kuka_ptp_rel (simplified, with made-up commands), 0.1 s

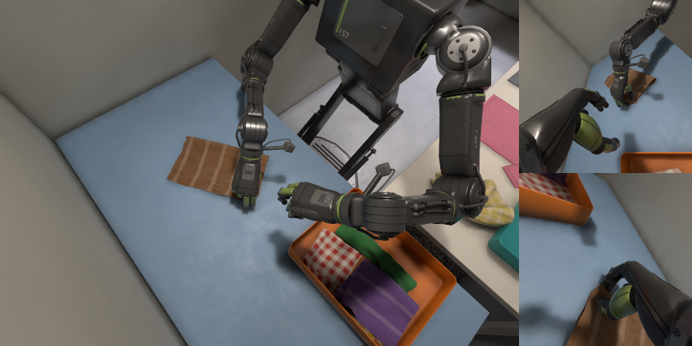R joints 37 6 -51 82 26 -66 10, 502 58 13, -1 -2 -100, 75 66 -2, 15, tips 16 35 121, 23 65 123, 6 65 123, -10 40 63, -21 39 57. L joints 41 44 -23 97 87 -84 -40, 487 216 201, 4 -13 -99, -34 93 -14, 63, tips 15 -8 124, 23 -86 125, 7 -86 125, -10 -40 66, -21 -39 60. Torso joints 439. Base. Camera 745 315 830, -34 -32 -88, -76 65 5

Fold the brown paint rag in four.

R: PTP_REL {A1 -0.10, A2 0.11, A3 0.00, A4 0.24, A5 -0.04, A6 -0.06, A7 0.06}
R: GRIP(0.0)
R: SET_index({index_x -0.2, index_y -1.6, index_z -0.7})
L: GRIP(63.3)
